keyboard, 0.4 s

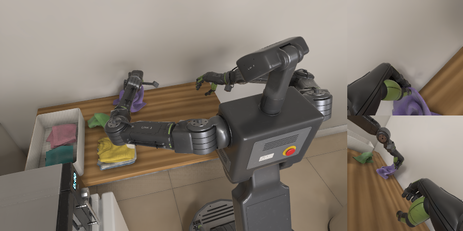R 119 813 990, -40 91 15, -78 -42 47, 36, tips 15 22 124, 21 72 125, 4 73 125, -13 73 122, -28 75 109. L -213 843 1096, -11 90 41, -1 42 -91, 0, tips 15 -39 126, 21 -52 126, 3 -50 127, -12 -47 122, -27 -49 109. Base. Camera 1863, -2 71 71, 100 3 0

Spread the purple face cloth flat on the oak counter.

R> d5 r2 s1 k1 q1 j1 x1 L> d6 r36 s10 k2 q3 j3
